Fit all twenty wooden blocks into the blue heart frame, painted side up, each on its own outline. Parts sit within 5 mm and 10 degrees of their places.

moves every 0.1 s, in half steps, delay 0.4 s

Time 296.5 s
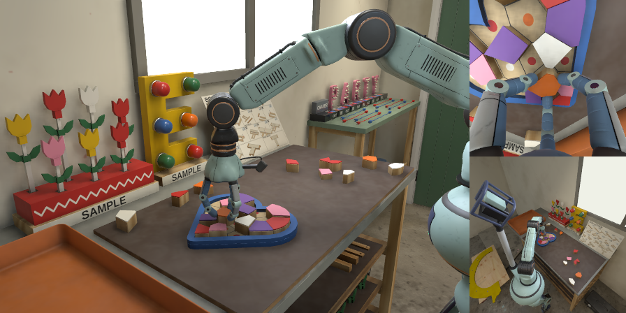C518 R491602452499600500453500412036t500474647i522513646m477513647e570501458

R500502500
hold
hold
Rt500503499i497498499m504497498
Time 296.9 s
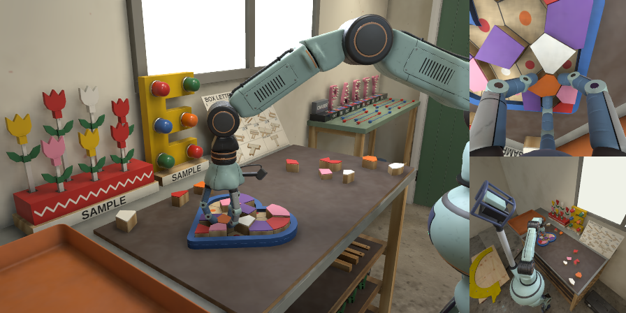C518 R491607452499600500453500412036t500474647i522513646m477513647e568504458

Rt500501500i499499500m501499500
Rt500499500i501501500m499501500
Rt500497500i503502500m497502500
Rt500496500i503502500m497502500
hold
Rt500499500m498501500
hold
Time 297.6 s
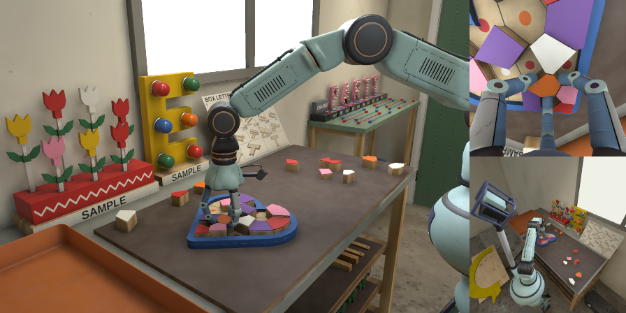C518 R491607452499600500453500412038t500473647i523514647m476513647e568504458

R500496500t500502500i499499500m501500500
R500482500
R505464505500498500500m501499499
R531454526
R561454551500498500500
